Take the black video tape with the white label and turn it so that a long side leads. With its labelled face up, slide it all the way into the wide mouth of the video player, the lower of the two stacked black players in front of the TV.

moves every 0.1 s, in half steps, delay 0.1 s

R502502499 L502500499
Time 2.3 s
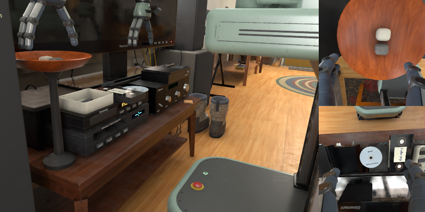C518 R484520522500600500454500411126t500425646i512574647m488574647e510458513 L434515417500600500545500589126t500575645i512426647m488426647e462455414

R502504499
R502510499e479516509 Le481508508
R502518499e480524511 Le481510508
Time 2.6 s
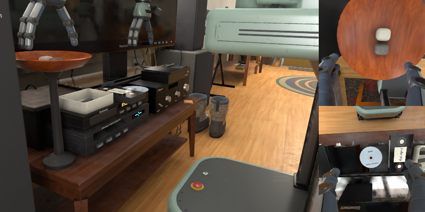C518 R484520522500600500454500411126t500425646i512574647m488574647e510459513 L434515417500600500545500589126t500575645i512426647m488426647e462455414

R503526500e480534511 Le479512509
R501534502e480542511 L501498502e479514509
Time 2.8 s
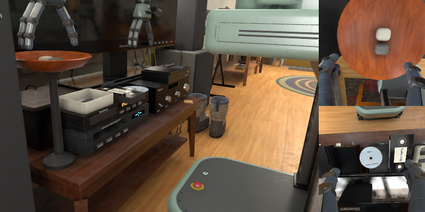C518 R484522522500600500455500411126t500425646i512574647m488574647e510461513 L434515417500600500545500589126t500575645i512426647m488426647e462455414

R501540502e480550511 Le479514509
R500546500e479554509 Le479514509
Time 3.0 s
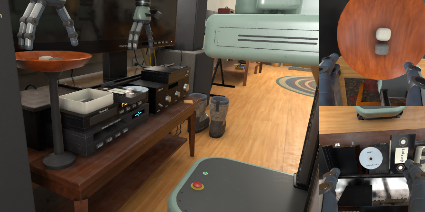C518 R484525522500600500455500411126t500425646i512574647m488574647e510464513 L434515417500600500545500589126t500575645i512426647m488426647e462456415

R502548499e481556508 L502500499e478516508
R502550499e481556508 Le478516508
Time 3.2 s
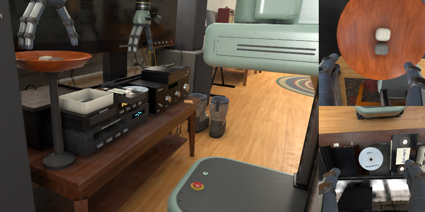C518 R484529522500600500454500411126t500425646i512574647m488574647e510468513 L434515417500600500545500589126t500575645i512426647m488426647e462456415

R502548499e481556508 Le478516508
R502544499e481552508 Le478516508
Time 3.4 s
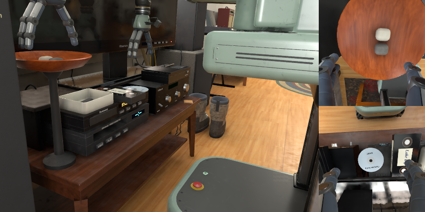C518 R484533522500600500454500411126t500425646i512574647m488574647e510472513 L434515417500600500545500589126t500575645i512426647m488426647e462457414

R502538499e482546510 Le479514509
R502528499
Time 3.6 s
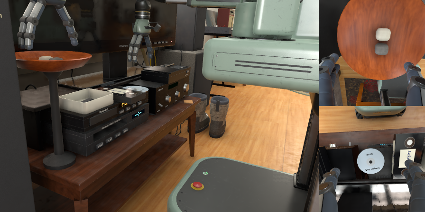C518 R484537522500600500454500411126t500425646i512574647m488574647e510476513 L434515417500600500545500589126t500575645i512426647m488426647e461458414

R503520500e482526510 L502502499e479512509
hold
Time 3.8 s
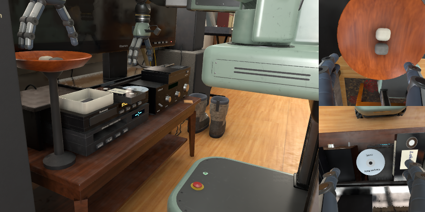C518 R484538522500600500455500411126t500425646i512574647m488574647e510477513 L434515417500600500545500589126t500575645i512426647m488426647e461458414

hold
R500502500
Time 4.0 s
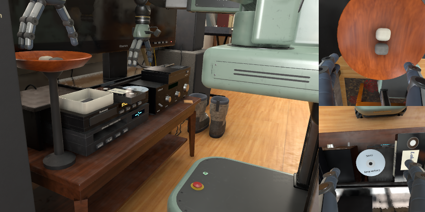C518 R484540522500600500455500411126t500425646i512574647m488574647e510478513 L434515417500600500545500589126t500575645i512426647m488426647e461458414

hold
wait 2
R498510476t500501500i500499500m500499500
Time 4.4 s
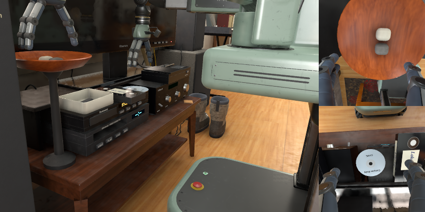C518 R484540522500600500454500411126t500425646i512574647m488574647e510478513 L434515417500600500545500589126t500575645i512426647m488426647e461458414

R494518448501500502500t500506503i500495502m500495502
R487530415t500503500i500497500m500497500
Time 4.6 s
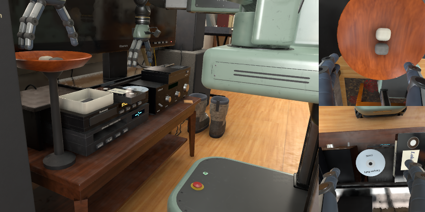C518 R484541520500600500455500411126t500426646i512573647m488573647e510479510 L434515417500600500545500589126t500575645i512426647m488426647e461458414

R484538392501500504500t500506502i500495502m500495502
R481544376501500504500t500512503i500491503m500491503
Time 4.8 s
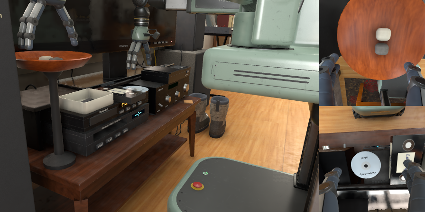C518 R482543512500600501455500411124t500429647i512570648m488570648e509481503 L434515417500600500545500589126t500575645i512426647m488426647e461458414

R482548370501500504500t500501500i500499500m500499500
R483550382501500504500t500504501i500497501m500497501
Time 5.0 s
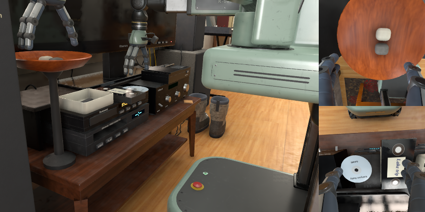C518 R481546504499600501455500411118t500433648i512568649m488568649e509483499 L434515417500600500545500589126t500575645i512426647m488426647e461458414

R486554401t500495498i500504498m500504498
R491554435t500503500i500499500m500499500
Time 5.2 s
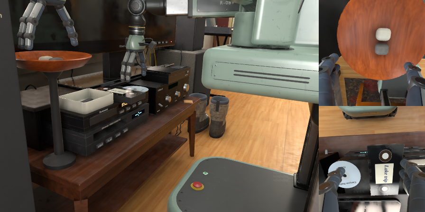C518 R479550494498600502455501411115t500434648i512566649m488566649e508486490 L434515417500600500545500589126t500575645i512426647m488426647e461458414

R496550467t500494498i500505498m500505498
R500534490t500495498
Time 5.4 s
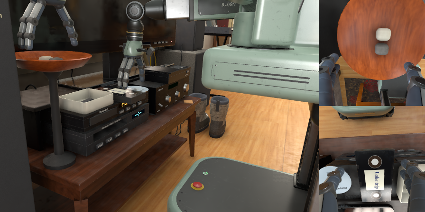C518 R478556486497600502454500411115t500434648i512567648m488567648e507492484 L434515417500600500545500589126t500575645i512426647m488426647e461458414

Ri500504498m500504498 L501500502
hold
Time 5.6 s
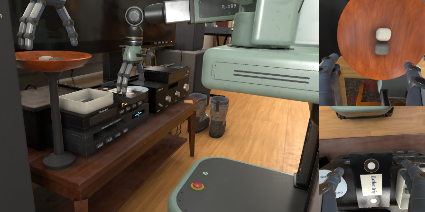C518 R478558485497600502454500411123t500430647i512570647m488570647e507493483 L434515417500600500545500589126t500575645i512426647m488426647e461458414

R503502500
hold
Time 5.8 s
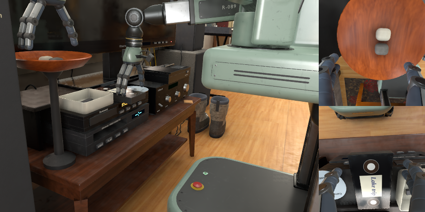C518 R478559485497600501455500411125t500429646i512571647m488571647e507493483 L434515417500600500545500589126t500575645i512426647m488426647e461458415

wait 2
R500516500t500505500i500495500m500495500
R501532502
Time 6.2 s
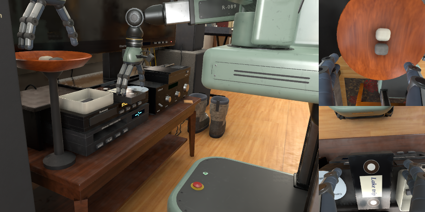C518 R478559486497600501455500411125t500429646i512571646m488571646e507494484 L434515417500600500545500589126t500575645i512426647m488426647e461458415

R501544502t500505500i500495500m500495500
R501542502i500495500m500495500
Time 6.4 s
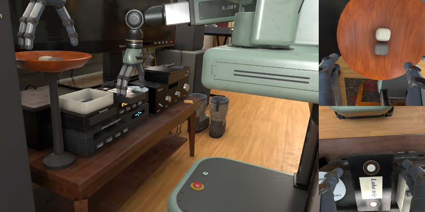C518 R478561486497600501455500411117t500432646i512567647m488567647e507495484 L434515417500600500545500589126t500575645i512426647m488426647e461458415

R500536500t500502500i500495500m500495500
R500526500i500495500m500495500
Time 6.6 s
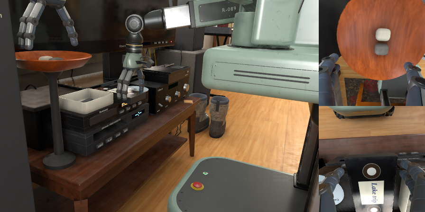C518 R478565486497600501455500411112t500435646i512563647m488563647e506499484 L434515417500600500545500589126t500575645i512426647m488426647e461458415

R502516499t500502500i500495500m500495500
Rt500503500i500495500m500495500
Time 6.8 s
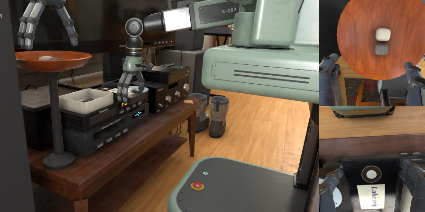C518 R478568486497600501455500411108t500436646i512561647m488561647e506501484 L434515417500600500545500589126t500575645i512426647m488426647e461458415

Rt500503499i500495500m500495500
Rt500504499i500495500m500495500
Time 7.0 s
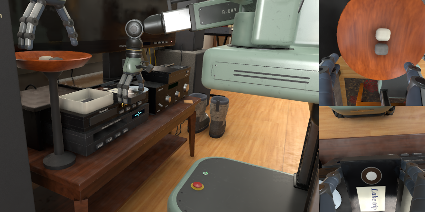C518 R478568486497600501455500411103t500437646i512558647m488558647e506501484 L434515417500600500545500589126t500575645i512426647m488426647e461458415

Rt500504500i500495500m500495500
Ri500497501m500497501
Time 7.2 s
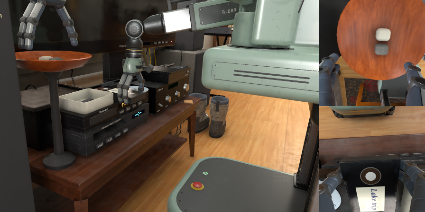C518 R478568486497600501455500411100t500438645i512556647m488556647e506501484 L434515417500600500545500589126t500575645i512426647m488426647e461458415

Rt500514502i500490501m500490501
R501500502501500502500t500524502i500483501m500483501
R503494500503500503500t500526501i500481500m500480500
R502488499504500505500t500527500i500478500m500478500
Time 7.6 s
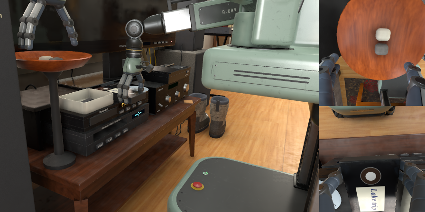C518 R478568486497600502455500411098t500441646i512555647m488555647e507500483 L434515417500600500545500589126t500575645i512426647m488426647e461458415

R502476499504500507500
R502468499504500507500
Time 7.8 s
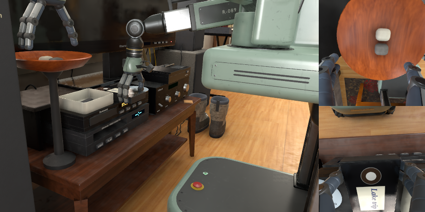C518 R478567486495600503455500411097t500441646i512555647m488555647e508499483 L434515417500600500545500589126t500575645i512426647m488426647e461458415

R503462500504500507500
R503460500504500507500
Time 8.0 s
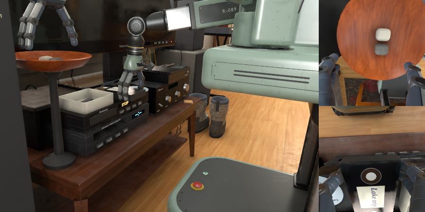C518 R478564486493600504455500411097t500441646i512555647m488555647e509497482 L434515417500600500545500589126t500575645i512426647m488426647e461458415

R503466500
R502474499
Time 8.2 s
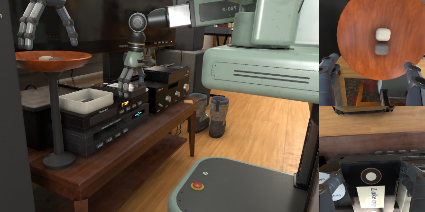C518 R478560486491600505455500411097t500441646i512555647m488555647e510494482 L434515417500600500545500589126t500575645i512426647m488426647e461458415

hold
hold
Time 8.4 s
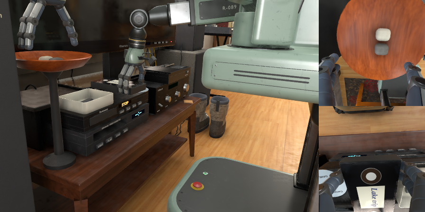C518 R478558486491599505455500411097t500441646i512555647m488555647e511493482 L434515417500600500545500589126t500575645i512426647m488426647e461458415

hold
hold
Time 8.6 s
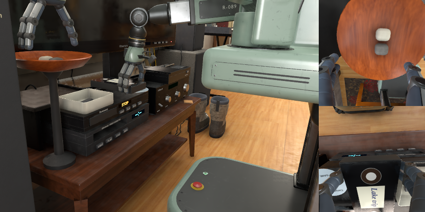C518 R478558486491599505455500411097t500441646i512555647m488555647e511493482 L434515417500600500545500589126t500575645i512426647m488426647e461458415

hold
hold
R503500500
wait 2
R506496492501512502500
R510492481501528502500
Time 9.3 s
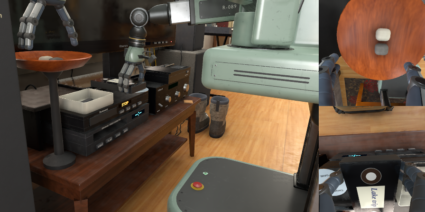C518 R478558486491599505453500412097t500441646i512555647m488555647e511493482 L434515417500600500545500589126t500575645i512426647m488426647e461458415

R513488469500546503500
R512490461500558503500
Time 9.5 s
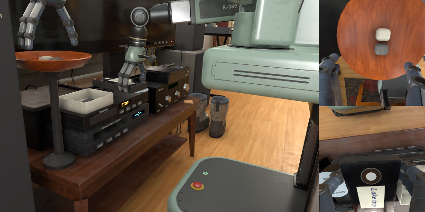C518 R479557483491599506443500418097t500441646i512555647m488555647e512492479 L434515417500600500545500589126t500575645i512426647m488426647e461458415

R511492460500562500500
R510492458500564500500
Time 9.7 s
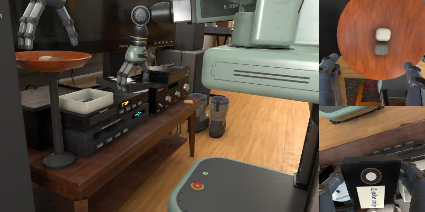C518 R480556480492599508429500430097t500441646i512555647m488555647e512492476 L434515417500600500545500589126t500575645i512426647m488426647e461458415

R507492458500564500500
R506494454500566500500
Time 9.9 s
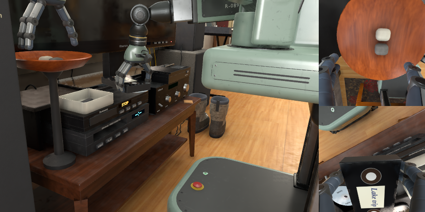C518 R481556476494599509417500444097t500441646i512555647m488555647e511491473 L434515417500600500545500589126t500575645i512426647m488426647e461458415

R504500442500564500500
R507506430501560502500
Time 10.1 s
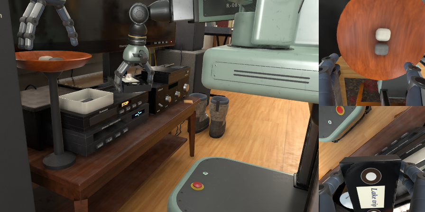C518 R481555472496599510408500462097t500441646i512555647m488555647e510491469 L434515417500600500545500589126t500575645i512426647m488426647e461458415

R505512418501556502500
R506514412501554502500
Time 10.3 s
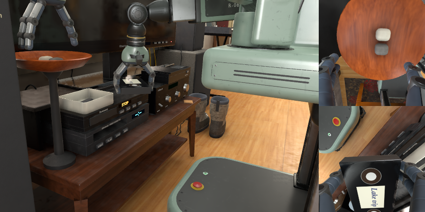C518 R481556467497599511404500474097t500441646i512555647m488555647e510491466 L434515417500600500545500589126t500575645i512426647m488426647e461458415

R503516409498554501500
R504518407498554501500
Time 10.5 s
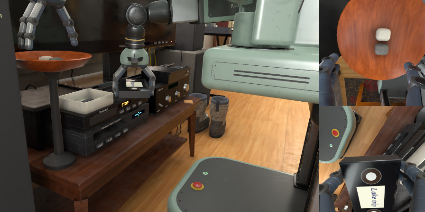C518 R482557458499599511400500493097t500441646i512555647m488555647e509493457 L434515417500600500545500589126t500575645i512426647m488426647e461458415

R502522408498554501500
R500530415500550500500
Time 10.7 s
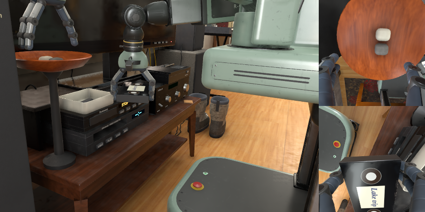C518 R482559452500599511400500506097t500441646i512555647m488555647e508493454 L434515417500600500545500589126t500575645i512426647m488426647e461458415

R497554433500536500500
R492584455500520500500
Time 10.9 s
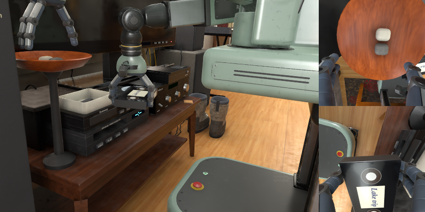C518 R482563443502599510403500522097t500441646i512555647m488555647e505497445 L434515417500600500545500589126t500575645i512426647m488426647e461458415

R490608472
R489616483
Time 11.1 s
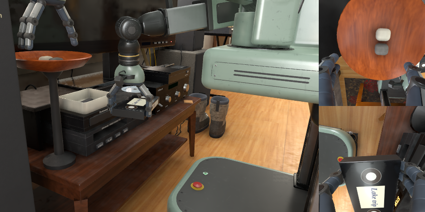C518 R481569441502599510403500525097t500441646i512555647m488555647e505501443 L434515417500600500545500589126t500575645i512426647m488426647e461458415

R488608489
R485594494
